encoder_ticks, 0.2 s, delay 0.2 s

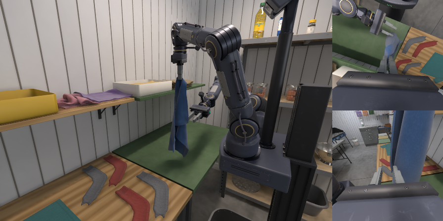R joints 21 62 62 129 12 -11 -87, 328 148 306, 9 95 -31, 99 -10 0, 31. L joints 16 14 53 75 -25 104 -133, 399 162 532, 2 -8 -100, -26 96 -9, 5. Torso joints 590. Base. Camera -36 909 585, 55 -79 -27, -82 -58 1
2288,2750,2752,3513,2182,1919,1057,31,2233,2204,2652,2903,1768,3228,536,5,590,0,0,2048

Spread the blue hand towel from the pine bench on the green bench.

2243,2775,2738,3502,2180,1881,1061,31,2233,2204,2652,2902,1768,3229,535,0,590,0,0,2048
